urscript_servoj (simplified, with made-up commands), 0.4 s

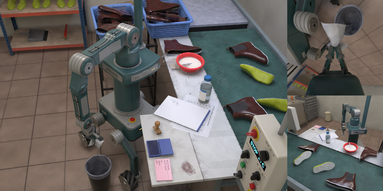R joints 76 82 96 0 18 -89, 109 -344 470, -7 27 -96, 21 -94 -28, 4. Base. Camera 1238 -939 1894, -57 50 -66, 66 75 0
servoj([1.3189, 1.4372, 1.6791, 0.0049, 0.3096, -1.5481])
rq_move(242)
set_base([0.000, 0.000, 0.0000])

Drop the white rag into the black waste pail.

servoj([1.3238, 1.7878, 1.2670, -0.0013, 0.3648, -1.5461])
rq_move(255)
set_base([0.000, 0.000, 0.0001])
